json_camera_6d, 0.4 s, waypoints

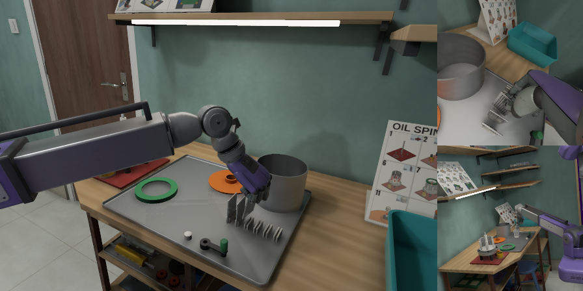R 86 128 672, -4 76 65, 88 34 -34, 0, tips 16 44 122, 21 59 122, 5 55 122, -9 31 78, -18 32 70. Base. Camera 484, 3 -92 -39
{"arm": {"position": [0.086, 0.128, 0.672], "rotation": [0.479, -0.557, 0.678, 0.877, 0.337, -0.342], "gripper": 0.000, "thumb": [0.016, 0.044, 0.122], "index": [0.021, 0.059, 0.122], "middle": [0.005, 0.055, 0.122], "ring": [-0.009, 0.031, 0.078], "little": [-0.018, 0.032, 0.070]}, "base": [0.000, 0.000, 0.000]}

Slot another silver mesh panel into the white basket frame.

{"arm": {"position": [0.068, 0.040, 0.646], "rotation": [0.486, -0.557, 0.674, 0.873, 0.339, -0.350], "gripper": 0.000, "thumb": [0.014, 0.040, 0.118], "index": [0.021, 0.048, 0.119], "middle": [0.005, 0.050, 0.120], "ring": [-0.009, 0.031, 0.079], "little": [-0.018, 0.032, 0.071]}, "base": [0.000, 0.000, -0.001]}
